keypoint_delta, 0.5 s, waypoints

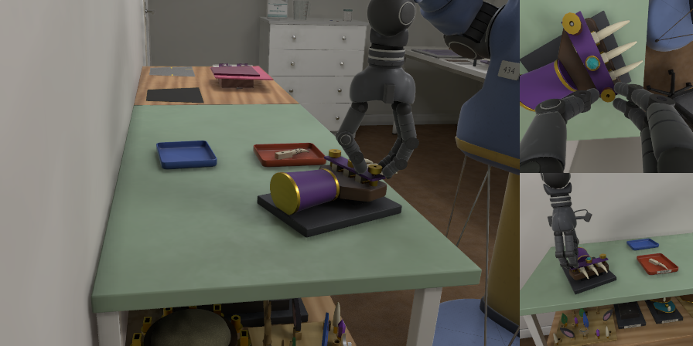R 216 303 895, 0 100 1, 100 0 3, 24, tips 0 -24 176, 15 22 178, -15 23 178. Camera 1225, 1 34 94, 100 -3 0

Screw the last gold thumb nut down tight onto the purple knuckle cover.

R502500498519499458478499540t500500500i500500500m500500500
